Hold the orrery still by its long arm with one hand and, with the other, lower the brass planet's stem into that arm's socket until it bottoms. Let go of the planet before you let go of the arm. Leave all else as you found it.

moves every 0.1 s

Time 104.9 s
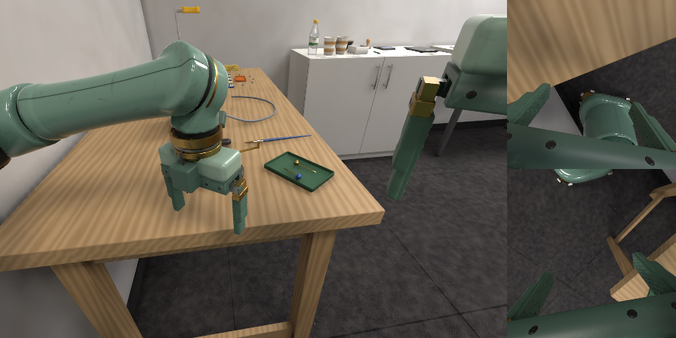C533 R543534281500600500411500545110e594496233 L478574321499600500589501455110e409534314

R500499499 L500499499500500500460
L504497503501497500460
L510493508502492499460
L518487517503485499460
L526482527505477499460
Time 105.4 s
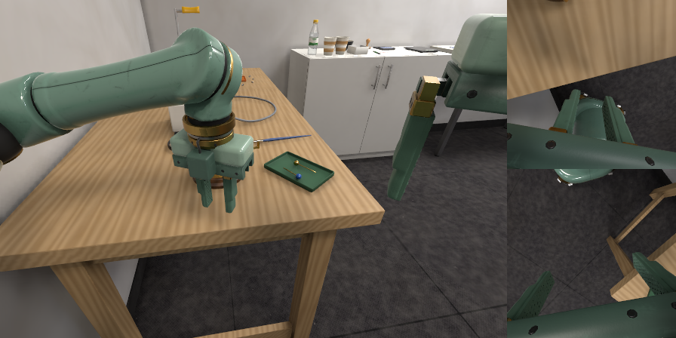C533 R543534281501600500411500545110e594496233 L484570327500600504596501471022e413531315

L530480535507471498468
L530481540508468497500
L526484544508465497500
L521488548509463497500e533489503
L516492550509463497500e531495502
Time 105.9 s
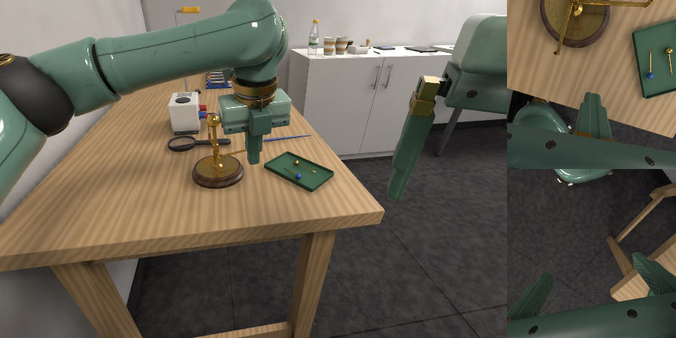C533 R543534281501600500411500545110e593496233 L498562351497599517594497534000e431522318

L511496552510463497500
L504501553510463497500
L499506553509464497500
L494510552509465497500
L490512550509468498500
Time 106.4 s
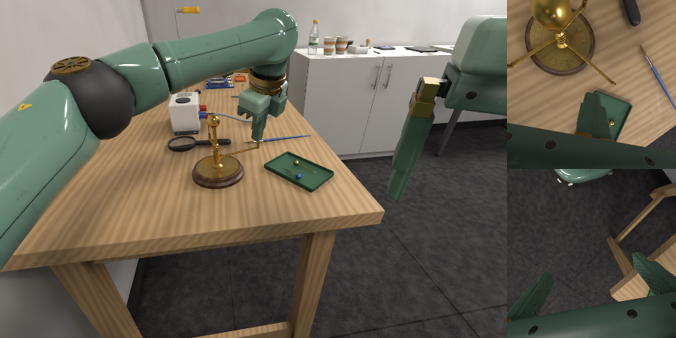C533 R543534281501600500411500545110e593496233 L498565379486596526552485584000e450523318

L488512541508474498500
L490509528506482499500
L493505516504490500500
L497502507
hold
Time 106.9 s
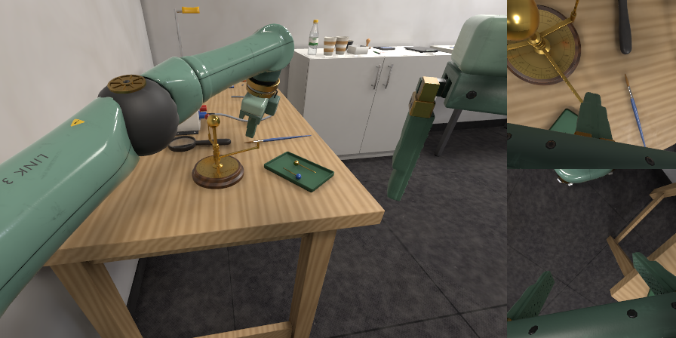C533 R543534281500600500411500545110e593496233 L494569390481594528531479593000e463527316

hold
hold
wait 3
L500498499
hold
hold
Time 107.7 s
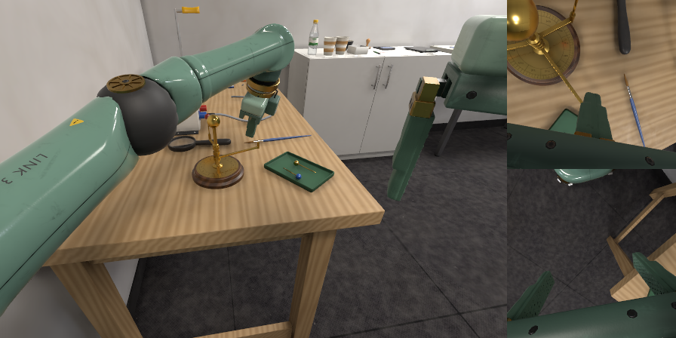C533 R543534281500600500411500545110e594496233 L495568390481594529531478593000e463527316

L499500499
L495505498500500499500
L491511497
L490515498
L492516500
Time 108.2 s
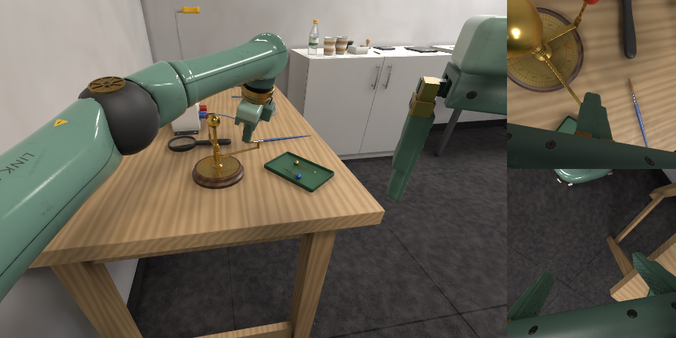C533 R543534281500600500411500545110e594496233 L492573389481594529531478593000e456529318

L495514502
L497511502
L502506497
L505501491
L508500485
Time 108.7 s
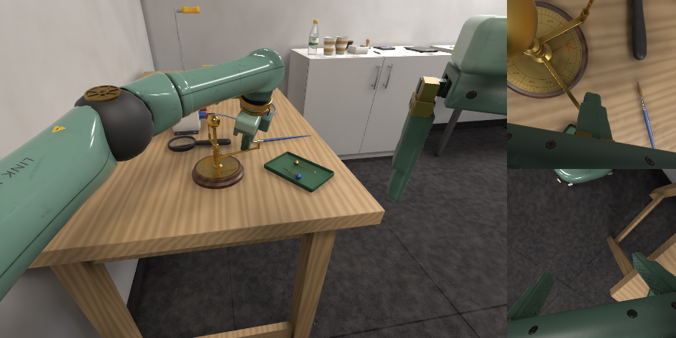C533 R543534281500600500411500545110e594496233 L491578388481594529531478593000e453531319

L509500481
L508500480
L506500479
L503500479
L502500480
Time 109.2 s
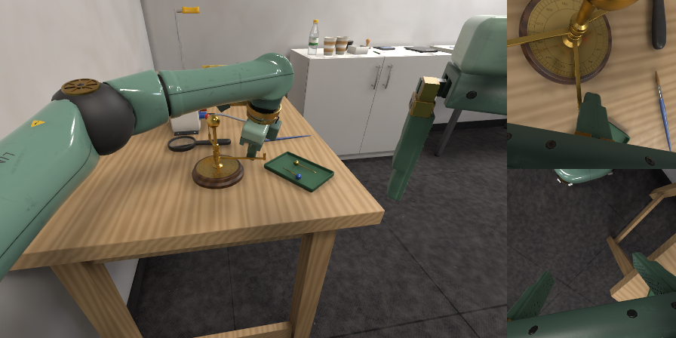C533 R543534281500600500411500545110e594496233 L495578378481594529531477592000e447529320

L502500483e493484497
L500500485e496475495
L498499487e497478495
L497499489e497484496
L497499492e498486496
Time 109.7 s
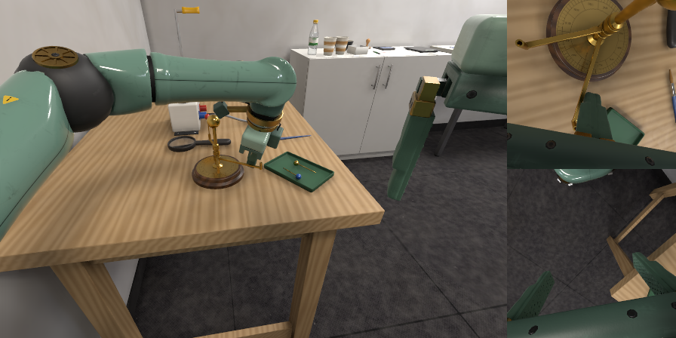C533 R543534281500600500411500545110e594496233 L495579370482594529531477592000e444519318

L498500493e497491497
L498499494e500492498
L498499495e499492497
L498499495e498494498
L499499496e500494498
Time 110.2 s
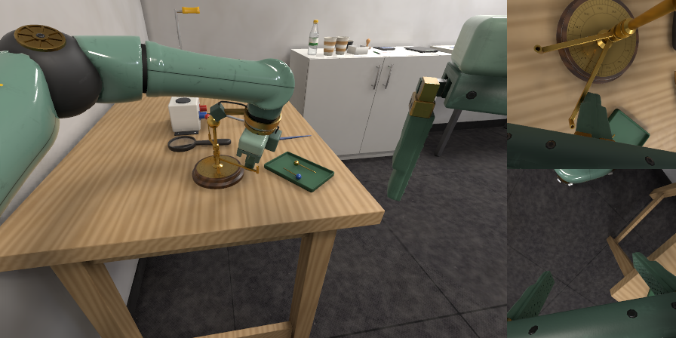C533 R543534281500600500411500545110e594496233 L494579367482594529531478592000e443515316

L500497497e502494498
L502492497e502495498
L503485495e503492496
L505478495
L505477495
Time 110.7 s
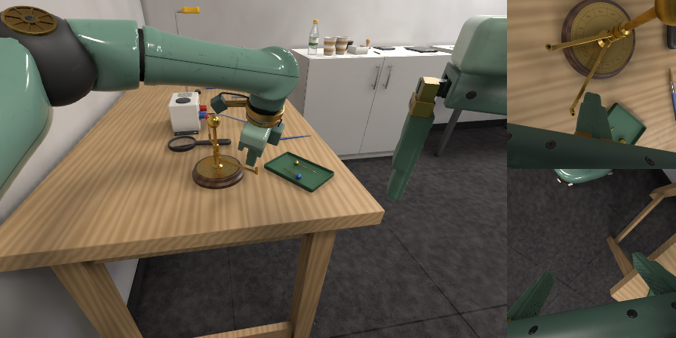C533 R543534281500600500411500545110e594496233 L496573366482594529531478592000e444511314

L504482495
L502489497
hold
L500499499
hold
R500500499 L500498499
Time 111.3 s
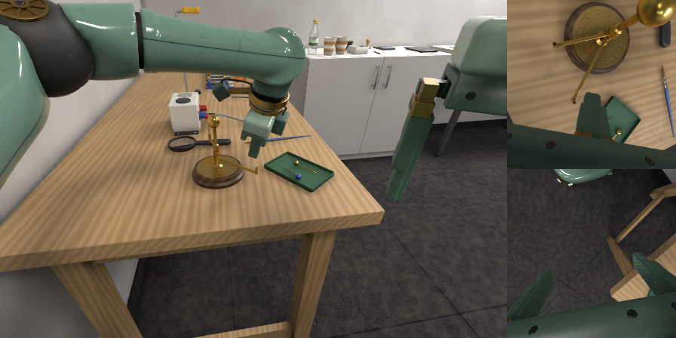C533 R543534281500600500411500545110e594496233 L497568364482594529531478593000e445508313

R500502500e500502501 Le502498498
R500507501e501506502 L500498500e501498499
R500511501e502510503 Le500501499
R500514500e504513504 L499498499500499500500e499502500
R500516499e505515505 Le500503500
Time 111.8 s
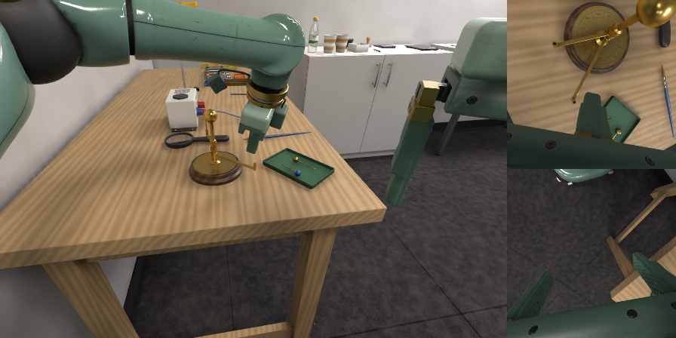C533 R542535279500600500411500545110e594495232 L496564362482594529530478593000e444504310

R500517499e505516505 Le500503499
R500518499499500500500e505518506 Le500505499
R500517499e505518506 L500499500e500506499
R499515499500500500500e504518506 L499499500e500507500
R499512498e504515505 L499499499e500507500
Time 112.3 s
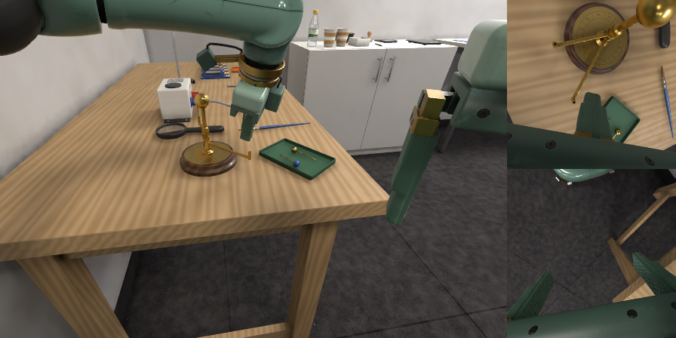C533 R540534274500600500411500545110e593495229 L493553357482594529530478593000e441496304

R499508498e503510503 L500500499e501505500
R499503498e501505502
R499500498
hold
hold
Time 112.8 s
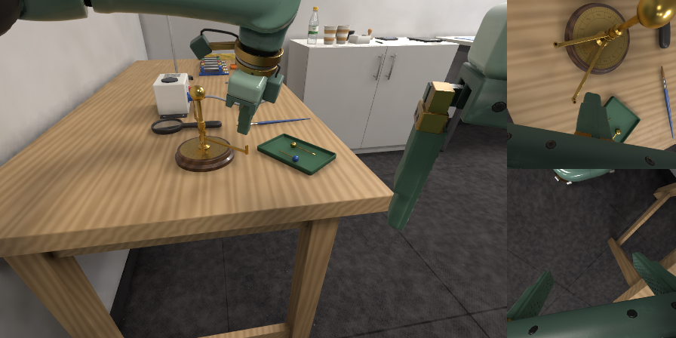C533 R538533272500600500411500545110e593494228 L492550355482594529530478593000e440494303

R500501499501500500500
hold
R498500502500501501460 L500498502500500499523
R495502508498505504460 L499495508499500497500e497507505
R489506517497511508460 L500492517497500493500e498513510
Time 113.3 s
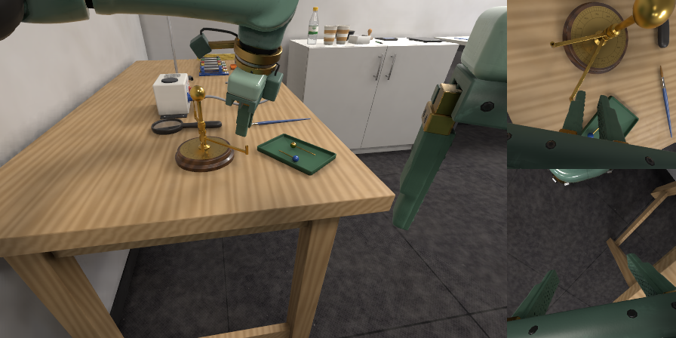C533 R538533273498600499412498548080e593495230 L492549356483595528530478593023e439495304

R483511528496517512460 L503489528494499488500e502518512
R479513536495521516460 L508489534493498483500e507525516
R477514540494523518485 L517496534491498480500e518530516
R476514542494525518500 L525504529491498478500
R476514543494525518500 L534514519491498478500
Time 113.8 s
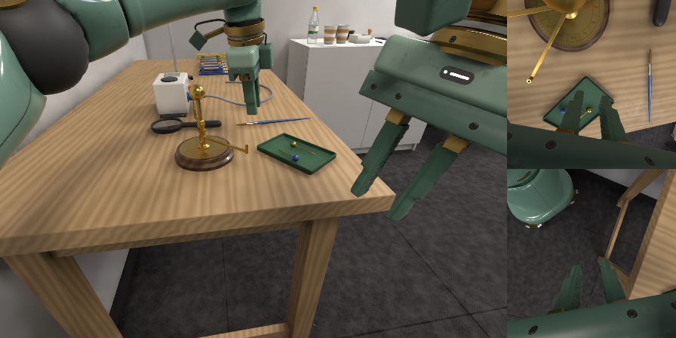C533 R526540292469595496440484578026e590509243 L499546372514598513520485597023e447508311

R476513542495524519500 L539520509492497479500e521530510
R477513543495525519500 L540523501493498482500e513531508
R477513544495526519500 L535523497495498486500
R476513545494525519500 L526518495497499491500
R477512545495525518500 L516510495498500494500
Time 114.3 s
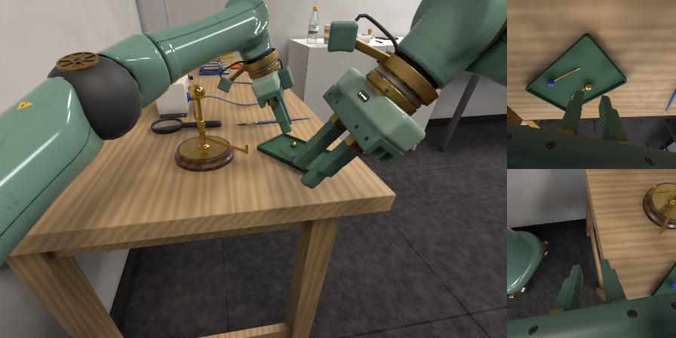C533 R514548316439579508488482598026e584526254 L517558374541591502513492599023e454522315

R478511545495525518500 L507503497
R479511545495525519500
R480512545495525518500
R483510540495522516500 L500499499
R487507529497517512500
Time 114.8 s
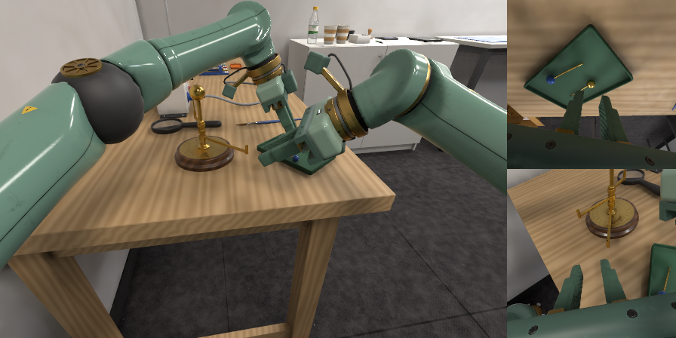C533 R503555340425558531535496593026e574541260 L519559373543590501513492599023e454523315

R492504518499511507500
R496500508500505504500
R499499502
hold
hold
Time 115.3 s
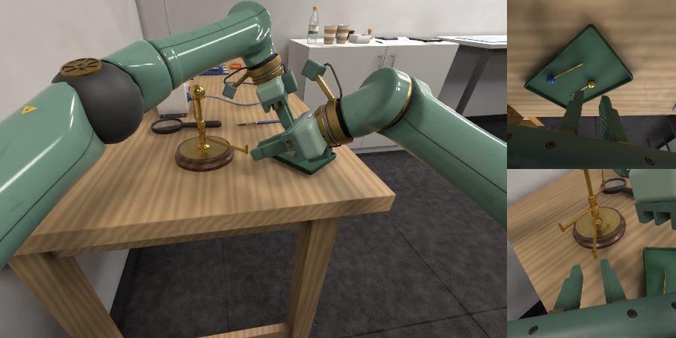C533 R501556345424553537544500590026e572544261 L519559373543590501513492599023e454523315

hold
hold
R500498499
hold
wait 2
L501506498500496500500
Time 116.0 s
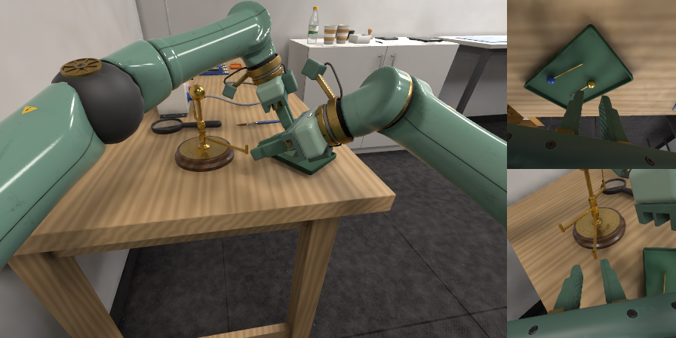C533 R501556345424553537544500590026e572544261 L519559373543590502513492599023e454523315

L502513498500493500500
L503516498500494500500
L505515499500496500500
L504512499
L503508499501499500500
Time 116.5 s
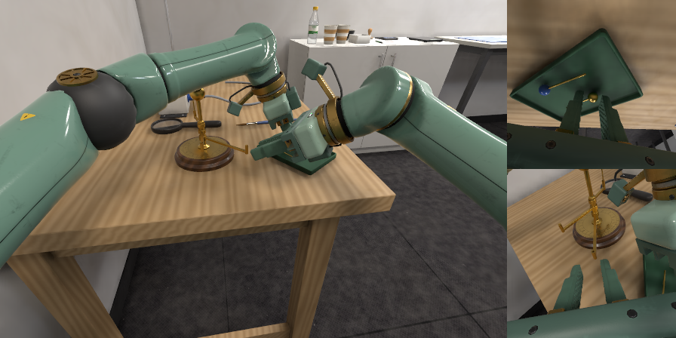C533 R501556345424553537544500590026e572544261 L521567373542590505504492600023e450525316

L501503500
L501501500500500500500
hold
L500501500500500500477
hold
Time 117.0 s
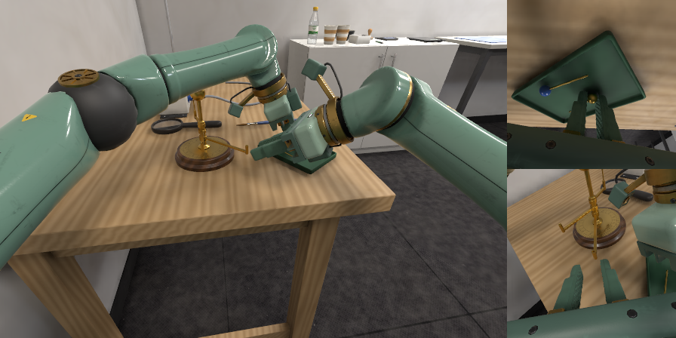C533 R501556345424553537544500590026e572544261 L521568373542590505504492600013e451526316

hold
hold
L500500499
L500494499
L500487499
L500481499
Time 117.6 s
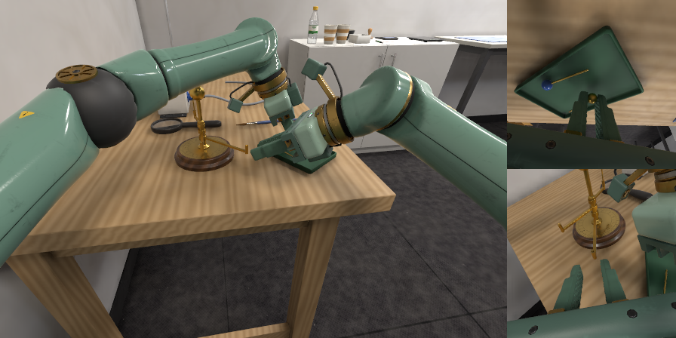C533 R501556345424553537544500590026e572544261 L521564373542590506504492600012e451525316

L500482499
L500489499
hold
hold
hold
R496503503 L493492501505504502500
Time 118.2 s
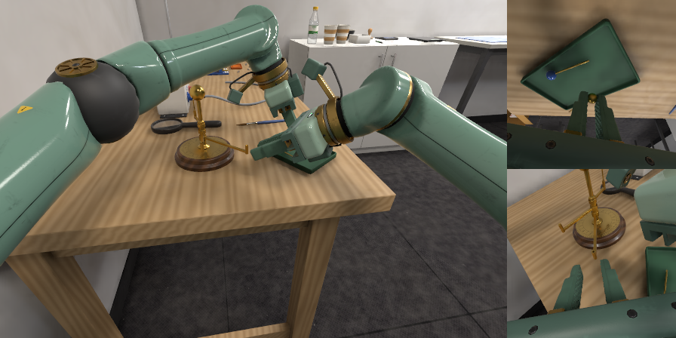C533 R501556345424553537544500590026e572544261 L521561373542590506504492600012e452523315

R492508507501501500500 L484484502511508504500
R488510508 L474474502518513506500
R488510508 L467467501524518508500e457478495
R488508506 L466465498528521510500
R491505503500500500474 L469468494529522511500
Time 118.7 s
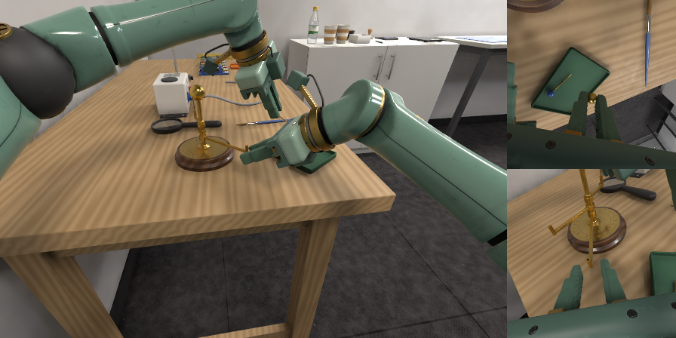C533 R496561349424553538545500589026e564545263 L508547374536589529533459585012e434514313

R496503501 L474472491530522511500
L478475487530522511500
R499500499 L483479483529522511500
L487482480529522511500
L491487476529522511500
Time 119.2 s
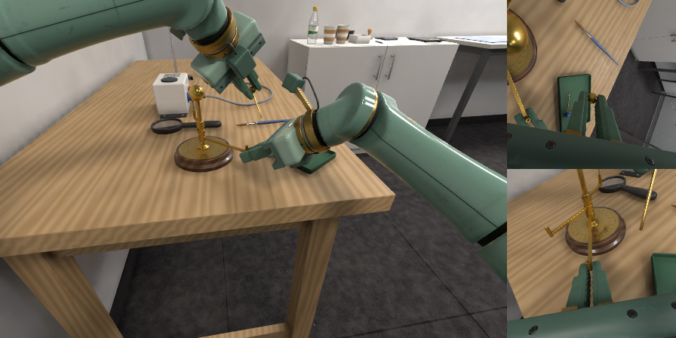C533 R495561350425553539545500589006e563545263 L497534367538570560570436531012e411514308

L495491472530522510500
L500497468529521510500
L503502468526519509500
L504509476518514506500
L503514485510508504500
